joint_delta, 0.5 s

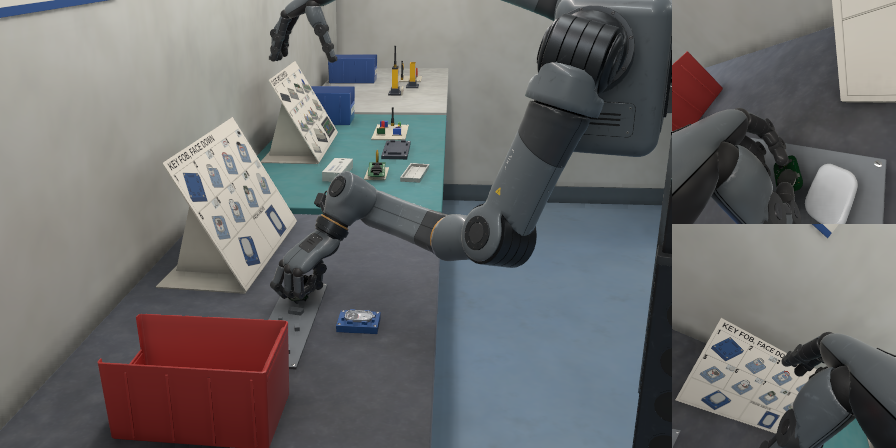R joints 100 40 -67 79 -109 84 -120, 605 46 1255, 0 0 -100, 100 0 0, 96, tips 17 -13 122, 29 106 124, 6 107 125, -18 107 121. L joints 14 12 -34 82 -18 -87 100, 559 186 816, 7 -7 -99, -48 -88 3, 8, tips 18 -29 107, 26 -64 108, 6 -44 75, -13 -40 66. Torso joints 751. Camera -67 1370 1446, 39 -85 -34, -91 -41 -2

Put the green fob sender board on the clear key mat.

L500495500496496495509494t500495500i500504500m500500499r500500500
